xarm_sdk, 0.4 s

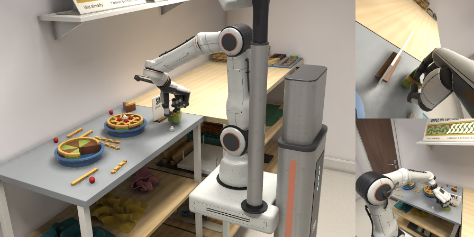R 465 -203 903, -1 -5 -100, -9 -99 5, 1, tips 24 49 154, 26 81 156, 9 62 91, -14 59 81, -31 59 73. Base. Camera -468 1327 1564, 48 -80 -35, -86 -50 -4
arm.set_servo_cartesian([464.8, -202.7, 903.3, 176.9, 0.2, -5.1])
arm.set_gripper_position(6)
arm.move_thumb(23.8, 49.3, 154.2)
arm.move_index(25.9, 81.1, 155.8)
arm.move_middle(9.5, 62.0, 90.7)
arm.move_ring(-14.1, 58.5, 81.3)
arm.move_little(-30.7, 59.0, 73.3)
base.move(0.0, 0.0, 0.0)

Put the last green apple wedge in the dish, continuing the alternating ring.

arm.set_servo_cartesian([473.5, -159.7, 931.1, 176.6, 0.2, 7.3])
arm.set_gripper_position(0)
arm.move_thumb(24.7, 55.3, 152.0)
arm.move_index(26.9, 74.1, 152.7)
arm.move_middle(9.5, 63.0, 89.6)
arm.move_ring(-14.6, 61.1, 79.6)
arm.move_little(-30.3, 59.2, 72.3)
base.move(-0.1, 0.0, 0.0)
